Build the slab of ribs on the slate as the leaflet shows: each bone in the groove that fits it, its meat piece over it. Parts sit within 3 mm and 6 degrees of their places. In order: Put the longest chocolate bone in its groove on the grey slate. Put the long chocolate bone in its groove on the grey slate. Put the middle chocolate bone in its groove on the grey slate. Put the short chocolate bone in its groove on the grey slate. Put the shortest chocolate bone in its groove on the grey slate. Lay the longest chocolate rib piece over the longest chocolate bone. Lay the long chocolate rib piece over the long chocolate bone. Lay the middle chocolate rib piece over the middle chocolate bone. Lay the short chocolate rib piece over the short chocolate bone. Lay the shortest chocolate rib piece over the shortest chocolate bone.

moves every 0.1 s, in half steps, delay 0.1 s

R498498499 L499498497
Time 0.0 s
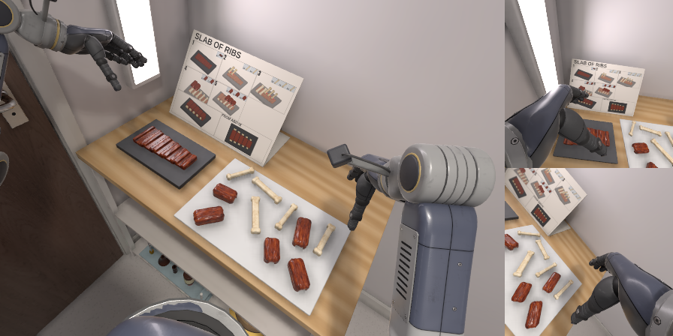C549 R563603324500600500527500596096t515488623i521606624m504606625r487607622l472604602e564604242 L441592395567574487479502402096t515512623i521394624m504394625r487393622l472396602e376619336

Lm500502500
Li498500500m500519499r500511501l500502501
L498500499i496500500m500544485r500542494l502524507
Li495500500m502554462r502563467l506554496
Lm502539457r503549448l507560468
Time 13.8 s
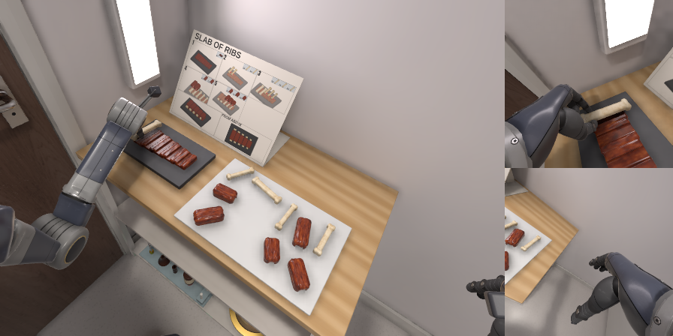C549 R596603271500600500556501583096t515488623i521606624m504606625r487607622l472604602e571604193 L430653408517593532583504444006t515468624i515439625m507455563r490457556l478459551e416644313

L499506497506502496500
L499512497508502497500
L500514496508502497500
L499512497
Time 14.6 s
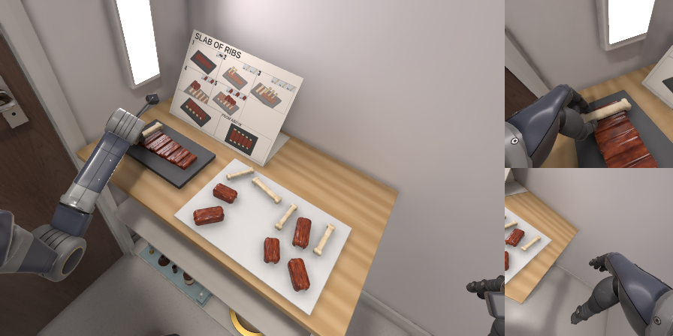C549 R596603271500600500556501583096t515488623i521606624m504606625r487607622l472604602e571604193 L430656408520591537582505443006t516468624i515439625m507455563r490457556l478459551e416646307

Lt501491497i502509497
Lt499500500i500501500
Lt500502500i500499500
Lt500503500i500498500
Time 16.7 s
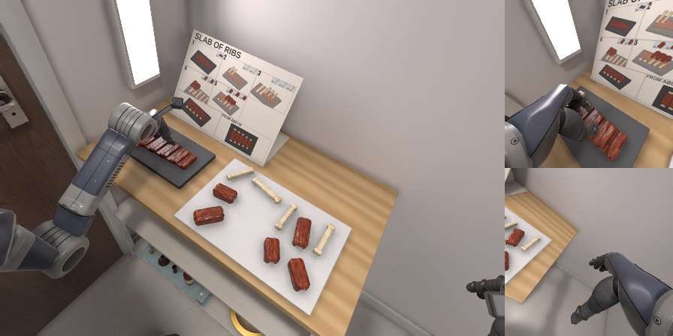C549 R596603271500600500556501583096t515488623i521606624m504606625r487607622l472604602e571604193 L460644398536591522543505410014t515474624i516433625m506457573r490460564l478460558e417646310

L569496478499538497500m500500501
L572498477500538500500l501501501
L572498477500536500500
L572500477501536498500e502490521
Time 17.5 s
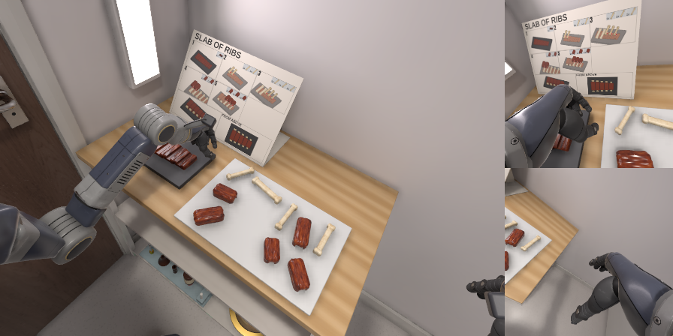C549 R596603271500600500556501583096t515488623i521606624m504606625r487607622l472604602e571604193 L494644386542591497484504401014t515474624i516433625m506457574r490460566l479461560e420642318

L569506478501538498500
L567506477501538498500
L566510479500536500500
L564512480500536500500
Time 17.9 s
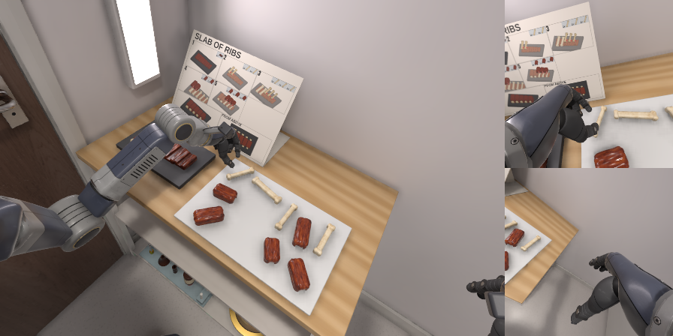C549 R596603271500600500556501583096t515488623i521606624m504606625r487607622l472604602e571604193 L510646381539591485457504410014t515474624i516433625m506457574r490460566l479461560e424638324

L561514481499536497500
L556518483499534497500
L546524485501532498500
L531526490501524498500
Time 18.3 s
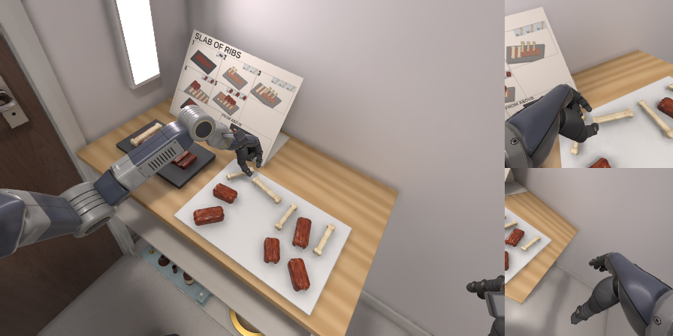C549 R596603271500600500556501583096t515488623i521606624m504606625r487607622l472604602e571604193 L522649377535591476437504423014t515474624i516433625m506457574r490460566l479461560e428634328

L513526495500510500500e504494506
L503520497
hold
hold
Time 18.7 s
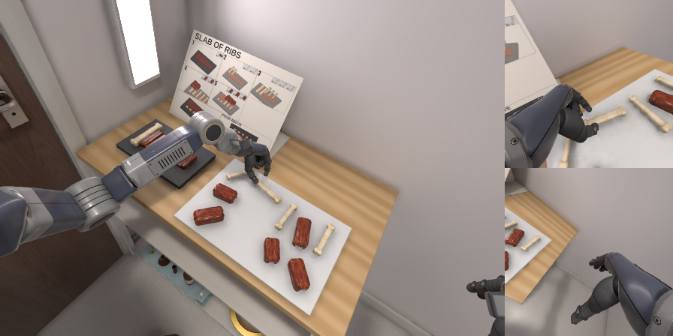C549 R596603271500600500556501583096t515488623i521606624m504606625r487607622l472604602e571604193 L527655376532591472429504430014t515474624i516433625m506457574r490460566l479461560e430633329

hold
hold
L497506501t500502500i500498500
L497514501
L498524499500502500500
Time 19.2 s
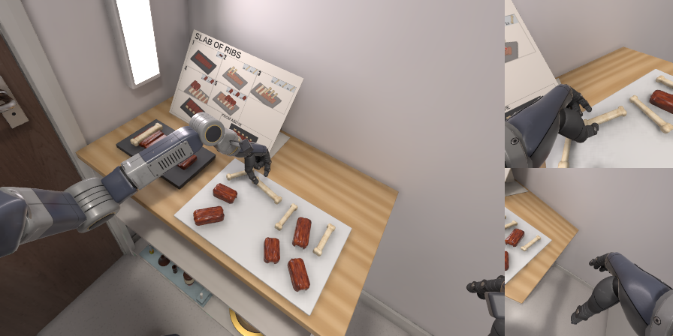C549 R596603271500600500556501583096t515488623i521606624m504606625r487607622l472604602e571604193 L527656376532591472429504430015t515475624i516432625m506457574r490460566l479461560e430633329

L499532502
L497528501
L498516499
L498506499
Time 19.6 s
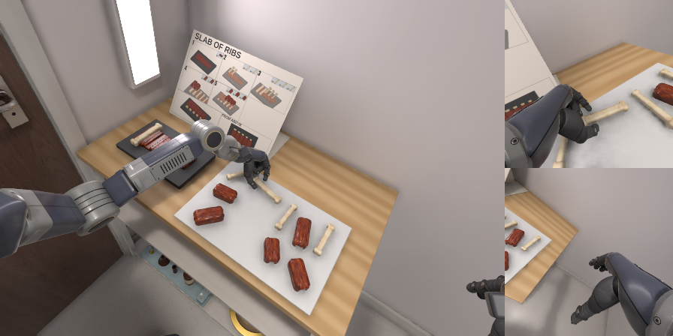C549 R596603271500600500556501583096t515488623i521606624m504606625r487607622l472604602e571604193 L527662376531591472428504431017t515476624i516431625m506457574r490460566l479461560e430635327

hold
hold
Lt500495500i500504500
hold
Lt500495500
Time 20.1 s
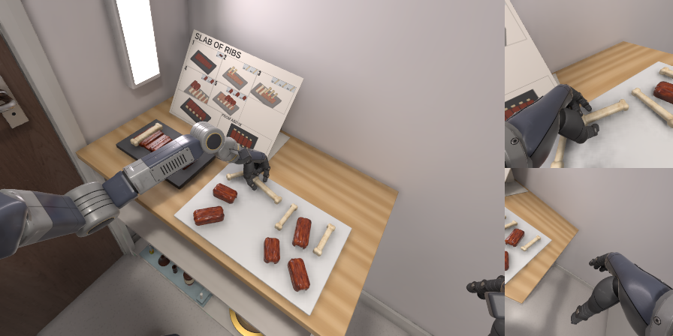C549 R596603271500600500556501583096t515488623i521606624m504606625r487607622l472604602e571604193 L527662376532591472428504431016t515475624i516432625m506457574r490460566l479461560e430635327

Lt500496500i500504500
Lt500496500
Lt500496500i500504500
Lt499496500i500504500
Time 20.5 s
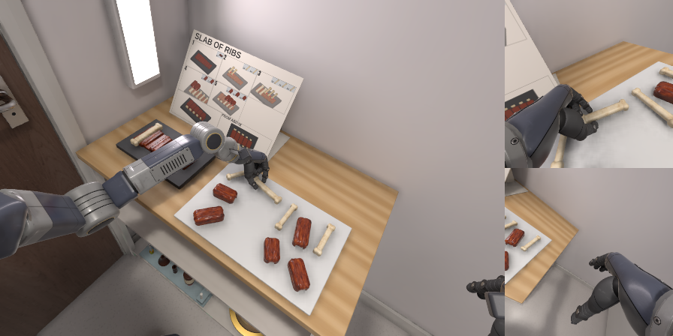C549 R596603271500600500556501583096t515488623i521606624m504606625r487607622l472604602e571604193 L527662376531591472428504431007t516469624i516437625m506457574r490460566l479461560e430635327

Lt499500500i500502500
Lt500493498i501506498m500500499r500500499l500499499
Lt501485495i502514495m500500497r500500497l500500498
Lt502480493i503518493l501500497
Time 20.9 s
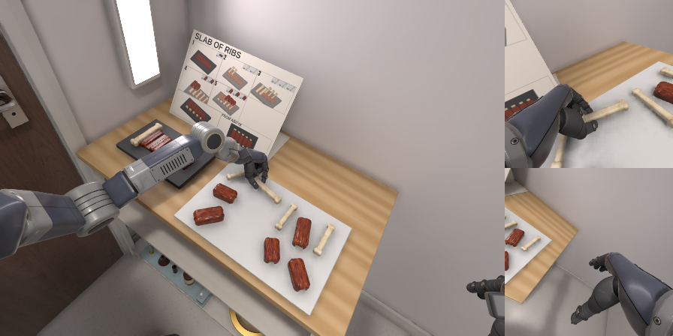C549 R596603271500600500556501583096t515488623i521606624m504606625r487607622l472604602e571604193 L527662376532591472428504431005t515468624i516439625m506457574r490460565l479461559e430635327

Lm500500497r500500497l501500497
Lt502481493i503519493m500500497r500500497
Lt501487496i501513496m500500497r500500497l500500498
Lt500492498i500508498m500500497r500500497l500500498
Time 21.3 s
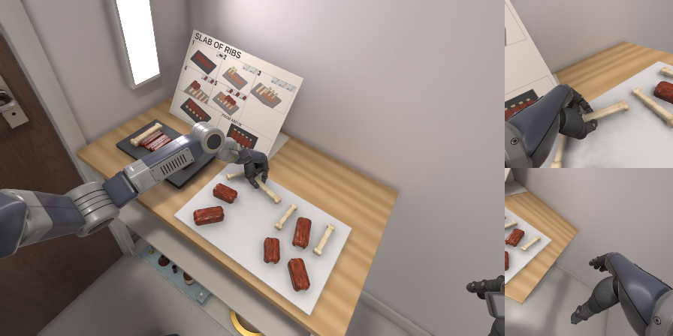C549 R596603271500600500556501583096t515488623i521606624m504606625r487607622l472604602e571604193 L527663376532591472428504431004t516466624i516439625m506457570r490460561l479461556e430635327

Lt501492498m500500497r500500497l500500498
Lm500500497l500499498
L498492499m500500497r500499498l500499498
L498480499
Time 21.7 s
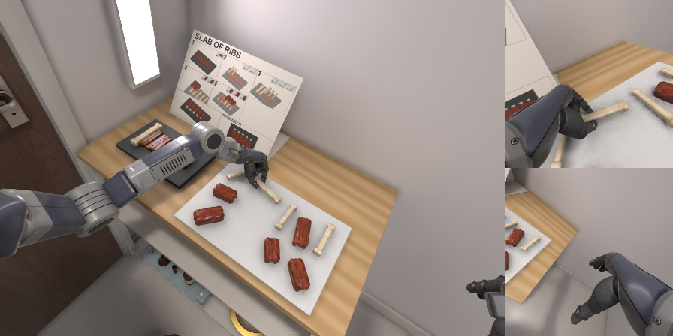C549 R596603271500600500556501583096t515488623i521606624m504606625r487607622l472604602e571604193 L527662376532591472428504431005t515467624i515439625m506456566r490460558l479460553e430635327

L488464503500496500500m500499498l500499499
L471450507500488500500m500499498r499499499l500499499
L454448510500480500500
L441456513500470500500t501490497i501510497m500499499r500499499l500499499
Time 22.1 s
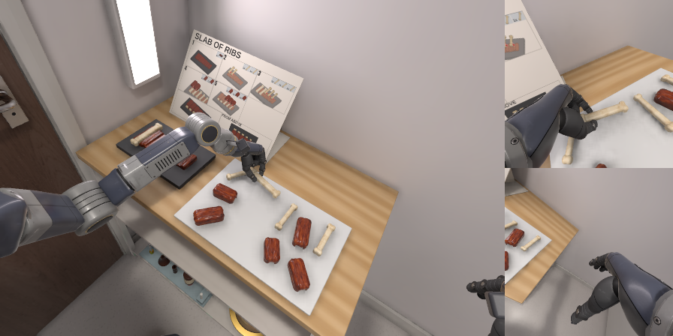C549 R596603271500600500556501583096t515488623i521606624m504606625r487607622l472604602e571604193 L522653378534591475434504425005t515467624i515439625m507455563r490459557l478459551e428635327

L436468515500464500500t501488496i502512496r500498499
L434476516499462502500t501486495i502513495
L431480517499462502500t502484495i503515494
L431484517501464503500t502483494i503517494e478514481
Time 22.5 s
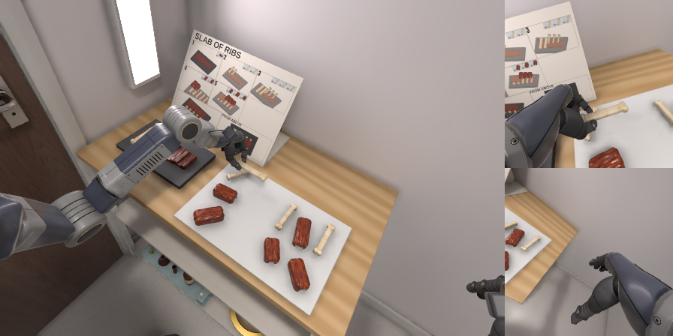C549 R596603271500600500556501583096t515488623i521606624m504606625r487607622l472604602e571604193 L507647382539591486458504409005t515467624i516439625m507455563r490457556l478458551e423639322

L431486517501464503500t502481493i503519493
L431488517499462502500
L431492517499462502500
L432494516499462502500
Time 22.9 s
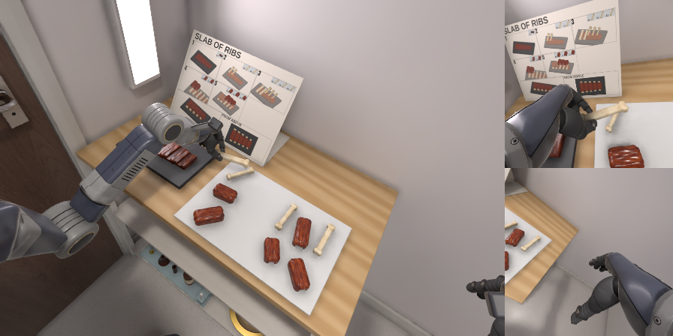C549 R596603271500600500556501583096t515488623i521606624m504606625r487607622l472604602e571604193 L494644386540591496482503402004t515466624i515439625m507455563r490457556l478458551e420641318

L431494517499462502500
L433494518501464503500
L434498516501464503500
L431498517499462502500
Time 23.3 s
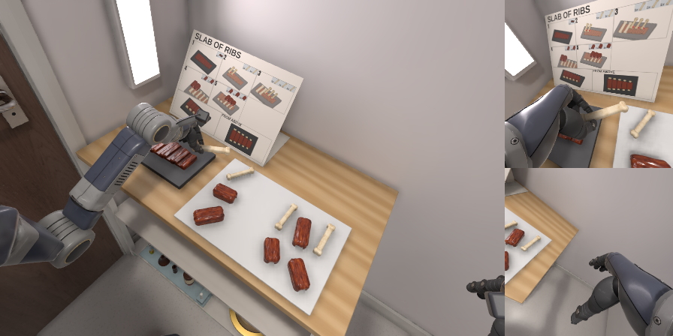C549 R596603271500600500556501583096t515488623i521606624m504606625r487607622l472604602e571604193 L480643390539592508511504401004t515466624i515439625m507455563r490457556l478458551e419644314

L433500518499462502500t503484495i503516494
L435502517499464502500t502486496i502514495e493500497
L435502517499462502500t502488497i502512496e494500499
L435504517499462502500t501492498i501508498e497500501
